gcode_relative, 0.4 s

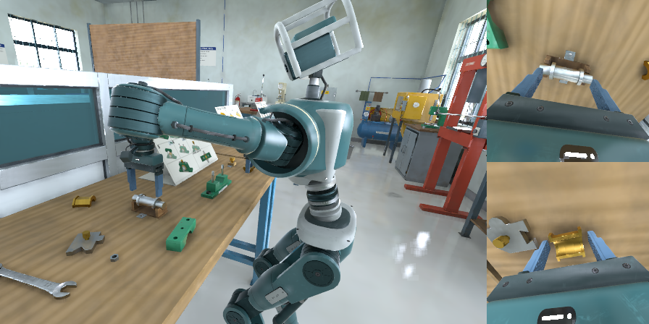R 342 -276 16, 1 0 -100, -22 98 0, 73. L 449 285 82, -1 1 -100, 99 11 -1, 91. Base. Camera -109 756 412, 41 -86 -31, -89 -44 6

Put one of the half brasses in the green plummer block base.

T1 G91 G1 X0.1 Y-0.3 Z-0.1 A0.0 B0.0 C0.0 S27.7
